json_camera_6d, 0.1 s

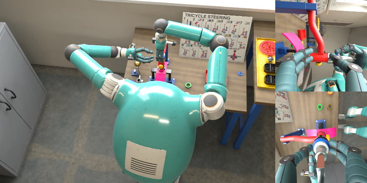R 133 -207 1774, 7 51 86, -19 85 -49, 42, tips 0 -30 146, 12 29 146, -12 29 146. L 78 -214 1865, 99 10 -14, -7 -52 -85, 42, tips 0 30 146, 12 -29 146, -12 -29 146. Base. Camera 1704, -7 -52 -85
{"right": {"position": [0.133, -0.207, 1.774], "rotation": [0.979, 0.132, -0.156, -0.193, 0.848, -0.495], "gripper": 0.042, "thumb": [0.000, -0.030, 0.146], "index": [0.012, 0.029, 0.146], "middle": [-0.012, 0.029, 0.146]}, "left": {"position": [0.078, -0.214, 1.865], "rotation": [0.157, -0.850, 0.502, -0.066, -0.516, -0.854], "gripper": 0.042, "thumb": [0.000, 0.030, 0.146], "index": [0.012, -0.029, 0.146], "middle": [-0.012, -0.029, 0.146]}, "base": [0.000, 0.000, 0.000]}

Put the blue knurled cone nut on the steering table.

{"right": {"position": [0.133, -0.207, 1.773], "rotation": [0.757, 0.530, -0.382, -0.650, 0.673, -0.353], "gripper": 0.042, "thumb": [0.000, -0.030, 0.145], "index": [0.012, 0.029, 0.146], "middle": [-0.012, 0.028, 0.146]}, "left": {"position": [0.078, -0.214, 1.865], "rotation": [0.157, -0.850, 0.502, -0.066, -0.516, -0.854], "gripper": 0.042, "thumb": [0.000, 0.030, 0.146], "index": [0.012, -0.029, 0.146], "middle": [-0.012, -0.029, 0.146]}, "base": [0.000, 0.000, 0.000]}
